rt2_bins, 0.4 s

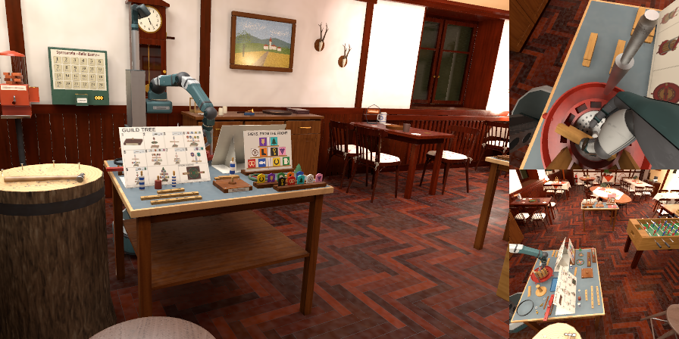R 186 -520 872, -62 48 -62, 67 -9 -74, 13, tips 15 27 124, 15 66 126, 7 43 74. Base. Camera -520 -2695 1311, 44 86 -25, 89 -44 5

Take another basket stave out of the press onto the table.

0 125 129 123 128 128 125 220 128 128 128 128 128 128 128 128 128 128 128 128
